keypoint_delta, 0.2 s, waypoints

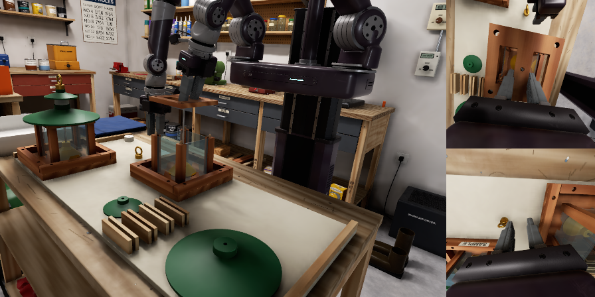R -213 263 944, 0 100 0, 88 0 -47, 28. L -87 117 792, -22 96 19, 66 0 75, 29. Base. Camera 1175, 2 31 95, 100 -7 0

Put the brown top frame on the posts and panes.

R500500500500500500500500500 L500505500493500492506500507 B500500500
